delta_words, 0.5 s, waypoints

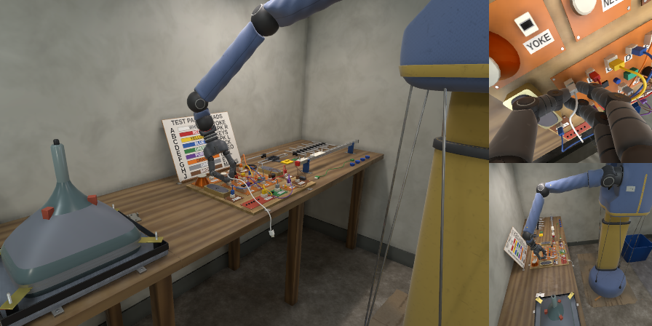R -75 459 1281, 37 92 -16, 90 -31 30, 0, tips 0 -10 175, 15 18 179, -15 -2 173. Base. Camera 1232, 0 29 96, 100 0 0

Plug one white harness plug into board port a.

R right 2 tipaway 0t500523488i500474490m500491495 B500500500
